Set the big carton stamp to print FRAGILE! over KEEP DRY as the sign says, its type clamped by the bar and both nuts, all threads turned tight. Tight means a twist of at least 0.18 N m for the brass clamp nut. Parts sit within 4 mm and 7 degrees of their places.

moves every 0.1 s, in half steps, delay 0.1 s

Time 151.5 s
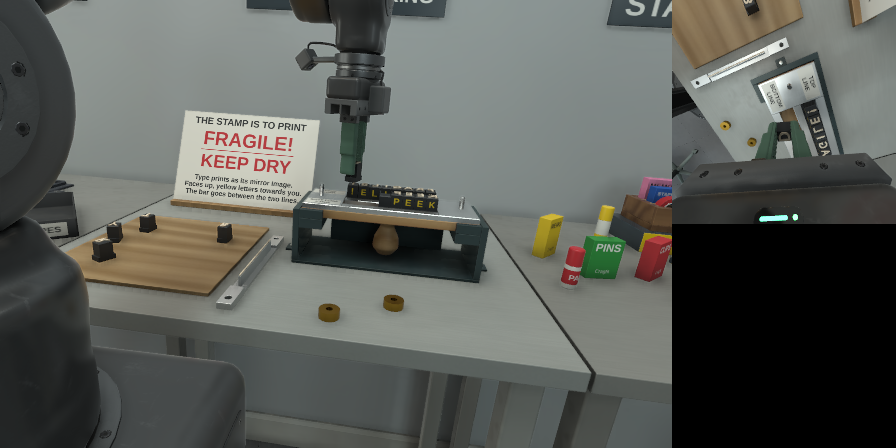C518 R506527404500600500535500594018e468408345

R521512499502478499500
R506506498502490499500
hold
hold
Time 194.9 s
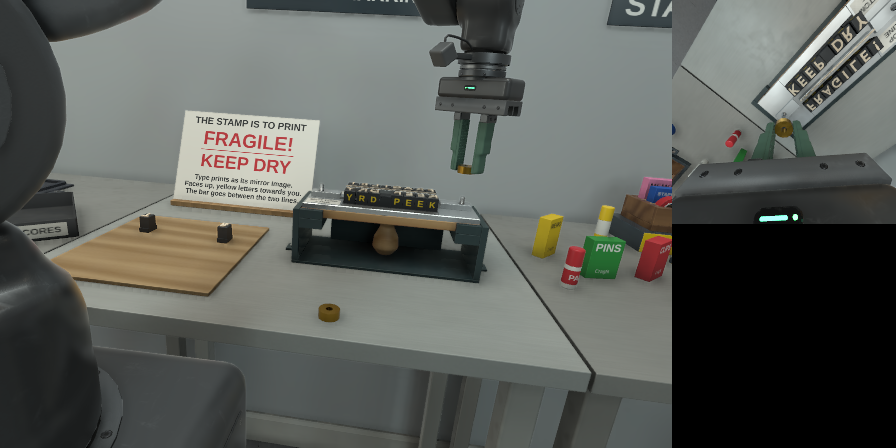C518 R548524405500600500435501576025e489418350

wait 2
R499508498
R499518498503500501500
R499526498
R499528498
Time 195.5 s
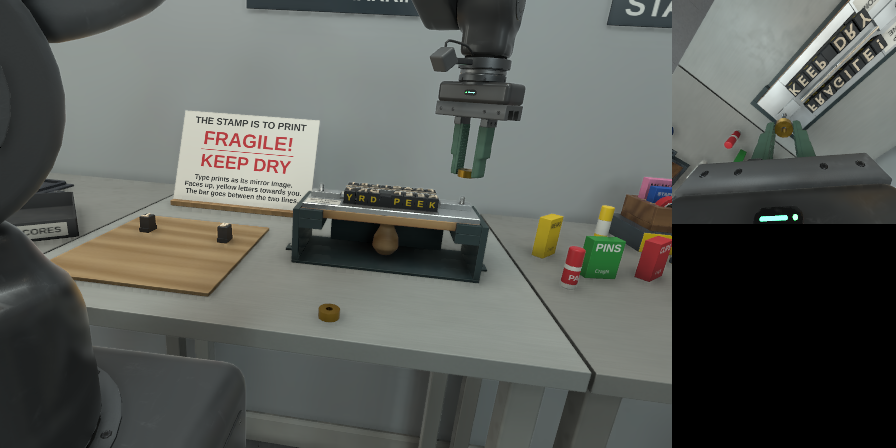C518 R548526405500600500435500576025e490419350

R497526499
R497520499
R497512499
R499508498
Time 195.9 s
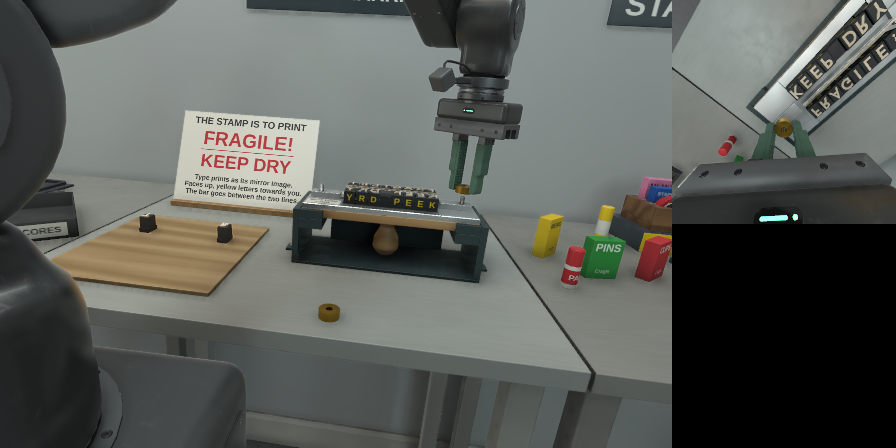C518 R548532405500600500435499576025e492421352

R499506498
R497506499
R497506499
R497506499
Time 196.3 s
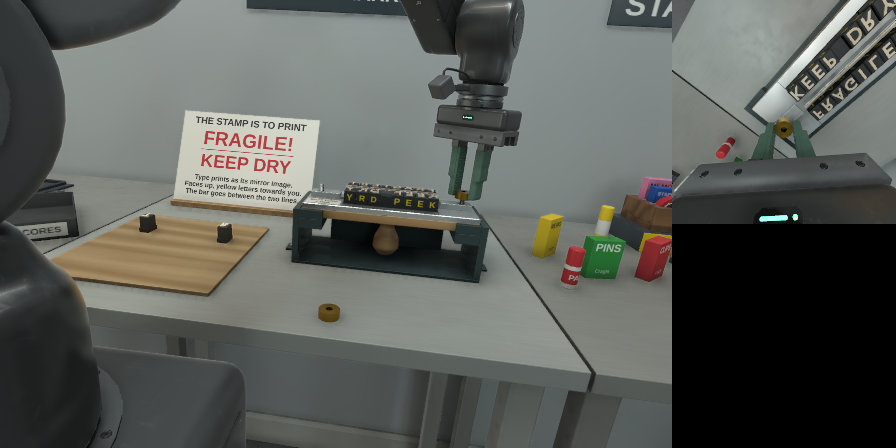C518 R548534405500600501435499576025e492422353

hold
hold
R497502499500528500490
R499502496500560500500
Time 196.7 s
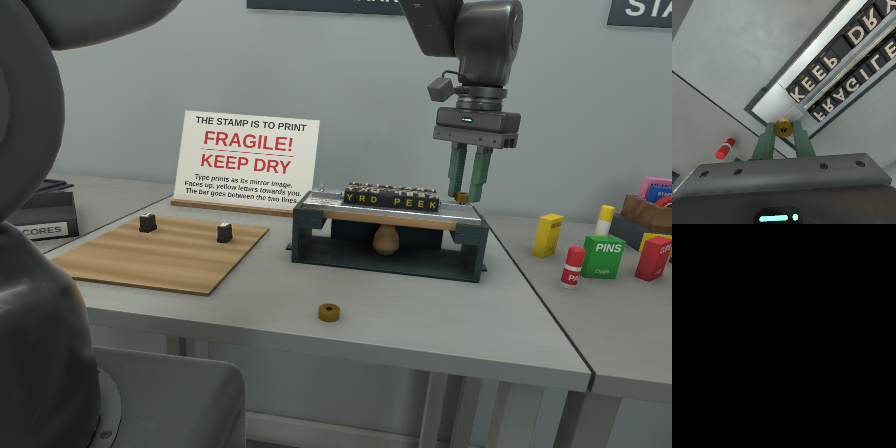C518 R548534405500600500435500576025e492423353

R499502496500590500500
R499502496500610500500
R497502497499618498500
R497502497499618498500
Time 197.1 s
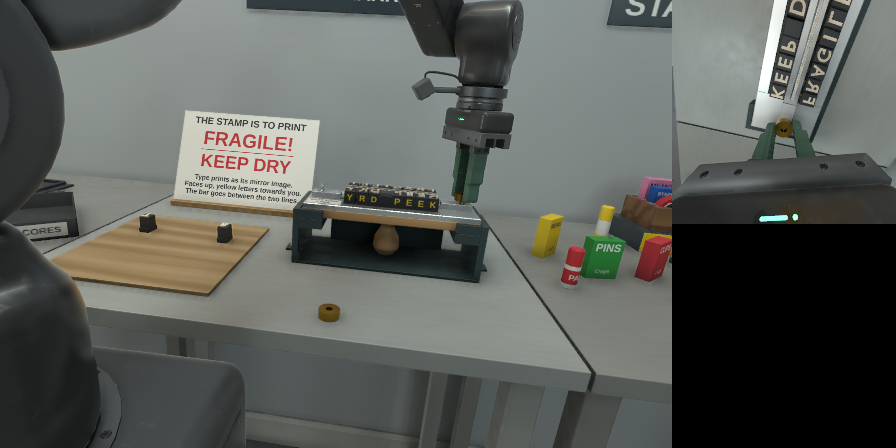C518 R548534405500600500489500599025e492422353

R497502497500618500500
R497502497500620500500
R497502497500620500500
R497502497500618500500
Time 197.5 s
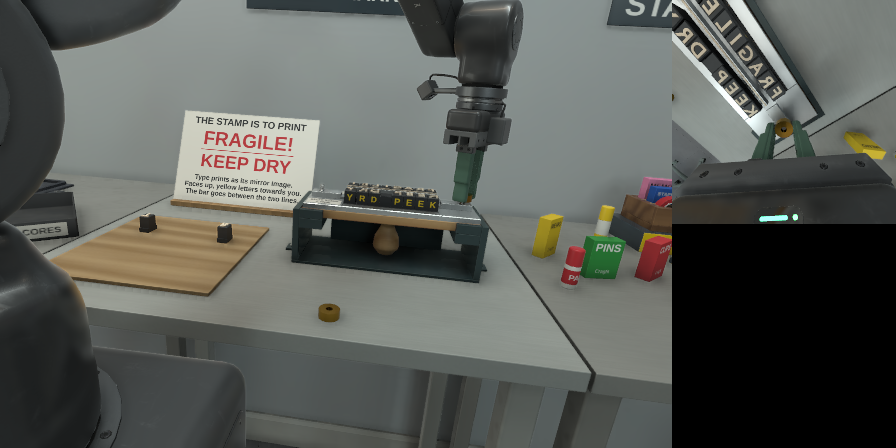C518 R548534405500600500570500572025e492422353

R497502497498618501500
R497502497498620501500
R495502498498620501500
R495502498498620501500
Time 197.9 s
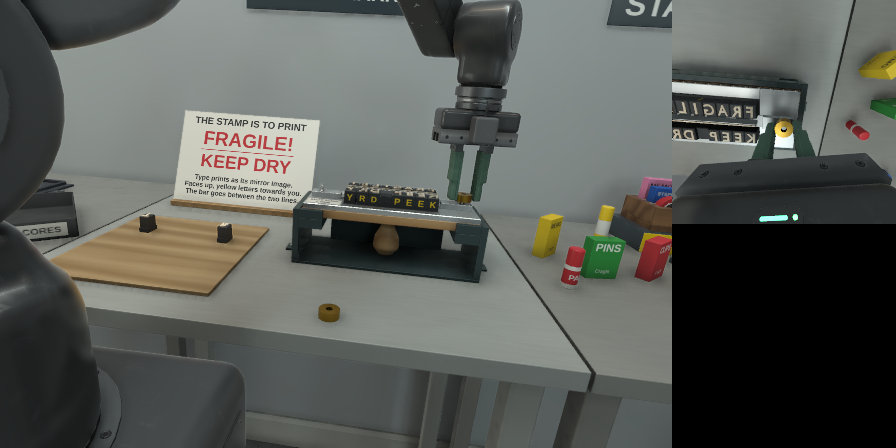C518 R548534404500600500600500493025e492422353

R496502499498620501500
R496502499498620501500
R497502499500618500500
R497502499500618500500
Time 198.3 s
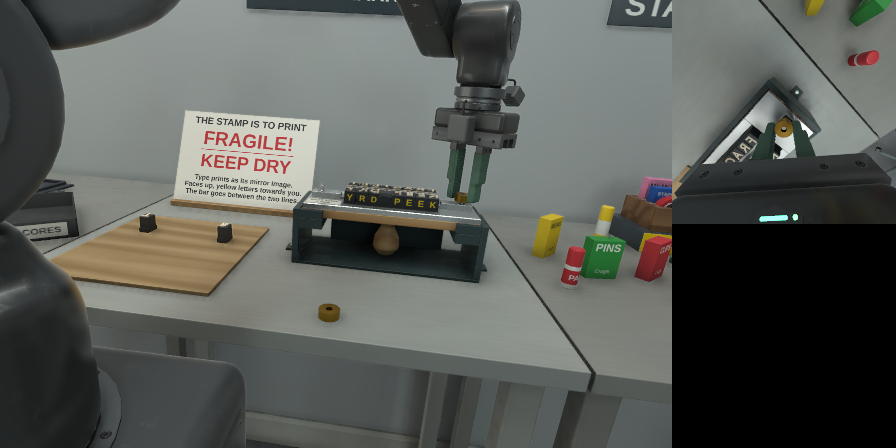C518 R548534405500600500558500418025e492422353

R497502499500620500500
R497502499500620500500
R497502499500620500500
R497502499500620500500
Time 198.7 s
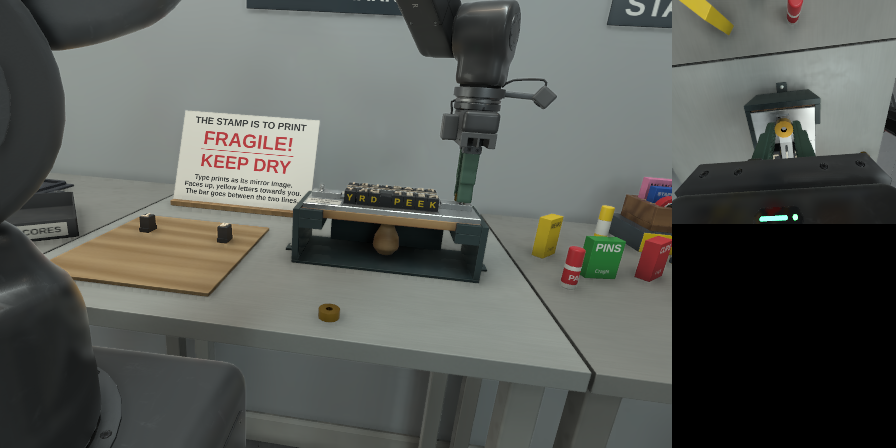C518 R548535405500600500474500403025e492422353

R497502499500618500500
R497502499500618500500
R499502498500620500500
R499502498500616500500
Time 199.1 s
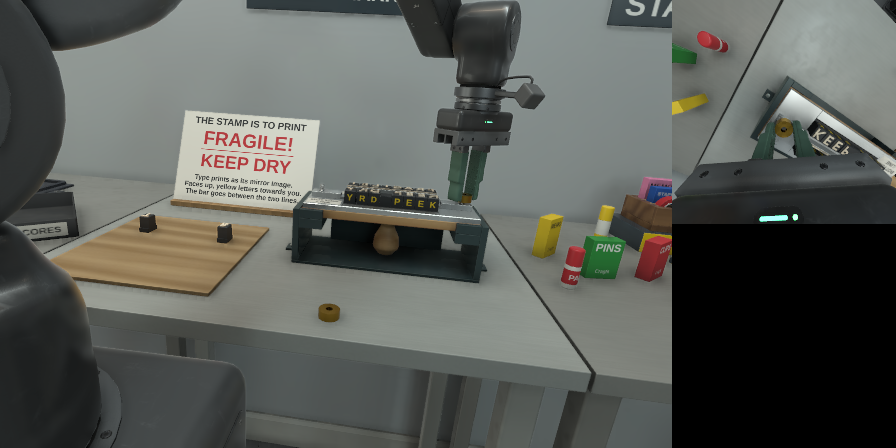C518 R548535405500600500409500458025e492423353

R499502498500600500500
R499502498500578500510
R497502499500544500506
R497502499500516500500
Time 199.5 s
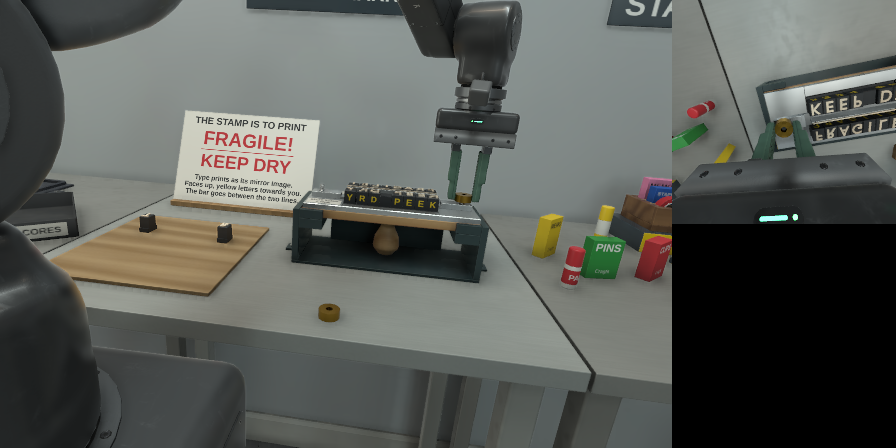C518 R548535405500600500404500529025e492423353

hold
hold
hold
hold
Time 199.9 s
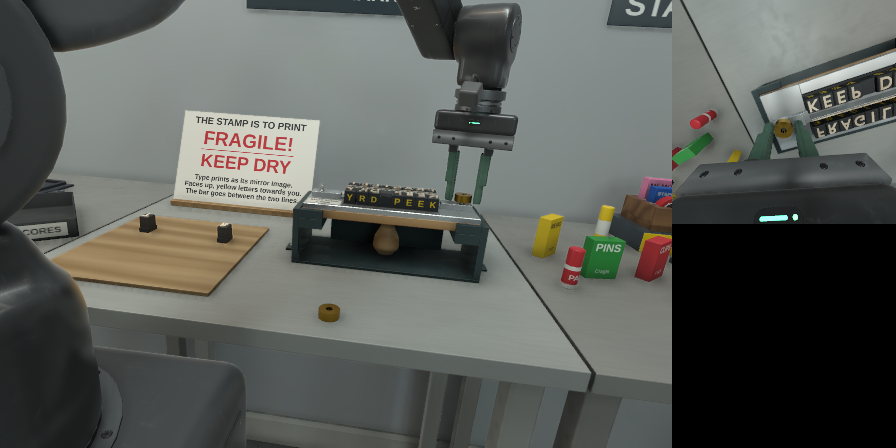C518 R548535405500600500407500536031e492423354

hold
R499498498500472500500
R499498498500440500500
R497498497500412500500
R497498497500392500500
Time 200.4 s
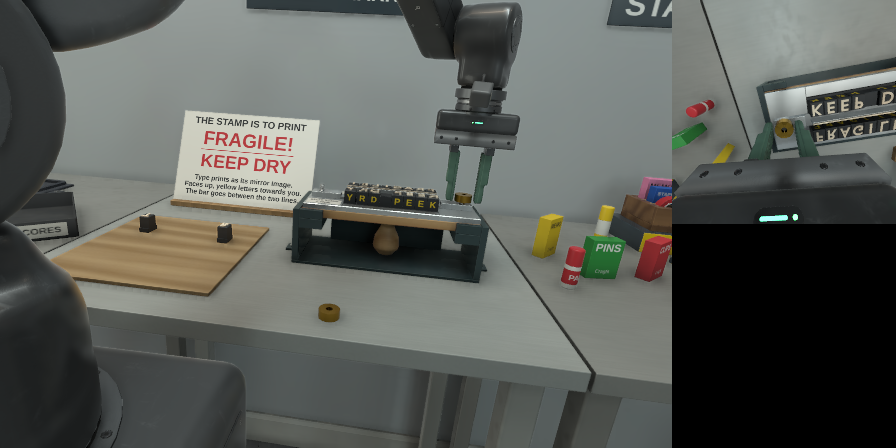C518 R548535405500600500401500515031e493423354

R497498499500384500500
R497498499501384502500
R497498499501382502500
R499498498502382499500
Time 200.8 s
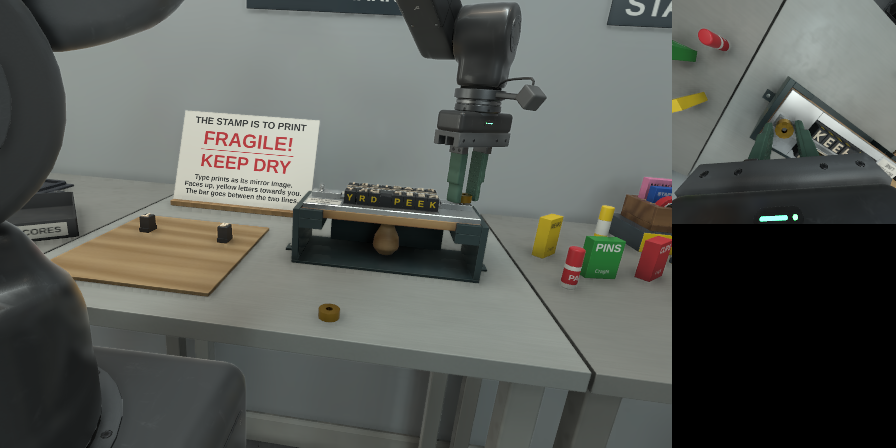C518 R548535405500600500422499437031e492423354

R499498498502384499500
R497498497500384500500
R497498497500382500500
R497498499500382500500
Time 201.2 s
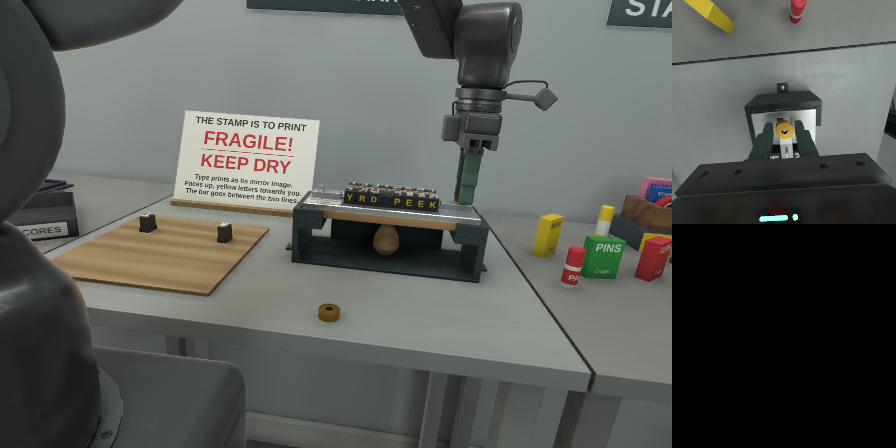C518 R548535405500600500498500400031e492423354

R499498498500384500500
R499498498500384500500
R497498499500382500500
R497498499500382500500
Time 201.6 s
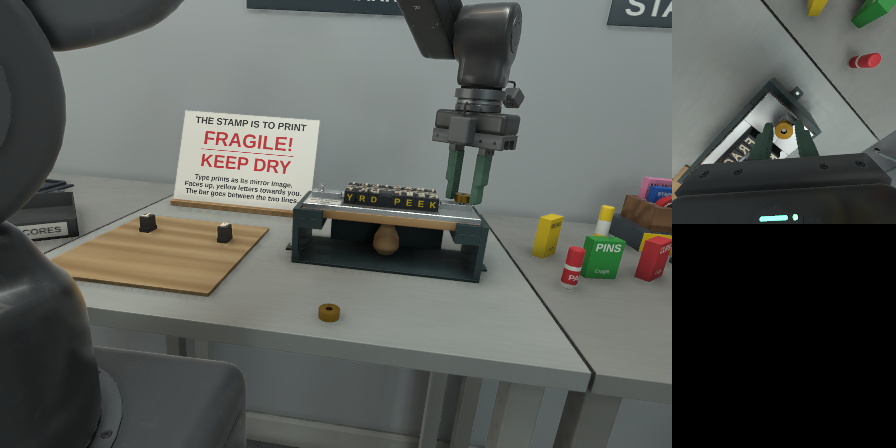C518 R548535405500600500575500434031e492423354

R497498499500382500500
R499498496500384500500
R499498498500384500500
R497496499500382500500
